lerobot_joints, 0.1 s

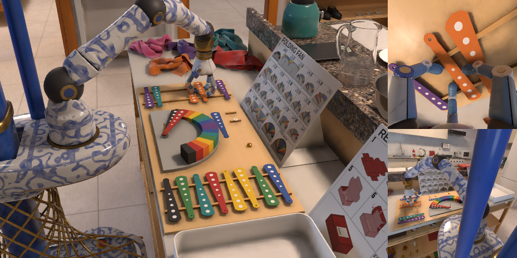R joints -18 54 24 73 -23 58 -71, 544 303 817, 0 0 -100, -45 89 0, 40, tips 0 -28 133, 24 14 133, -24 14 133. Torso joints 482. Base. Camera 216 -1170 1573, 16 84 -52, 98 -20 -2
{"j1.pos": -18.1, "j2.pos": 54.0, "j3.pos": 24.3, "j4.pos": 73.4, "j5.pos": -23.2, "j6.pos": 57.8, "j7.pos": -70.6, "grip.pos": 28, "thumb_x.pos": 0.0, "thumb_y.pos": -28.3, "thumb_z.pos": 132.8, "index_x.pos": 23.9, "index_y.pos": 14.3, "index_z.pos": 132.7, "middle_x.pos": -24.4, "middle_y.pos": 14.3, "middle_z.pos": 132.8, "t1.pos": 482.3, "forward.pos": 0.0, "left.pos": 0.0, "turn_left.pos": 0.0}

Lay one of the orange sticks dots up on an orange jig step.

{"j1.pos": -18.1, "j2.pos": 54.0, "j3.pos": 24.3, "j4.pos": 73.4, "j5.pos": -23.2, "j6.pos": 57.6, "j7.pos": -70.6, "grip.pos": 27, "thumb_x.pos": 0.0, "thumb_y.pos": -26.8, "thumb_z.pos": 132.7, "index_x.pos": 22.7, "index_y.pos": 13.2, "index_z.pos": 132.6, "middle_x.pos": -23.0, "middle_y.pos": 13.4, "middle_z.pos": 132.8, "t1.pos": 482.3, "forward.pos": 0.2, "left.pos": -0.1, "turn_left.pos": 0.0}
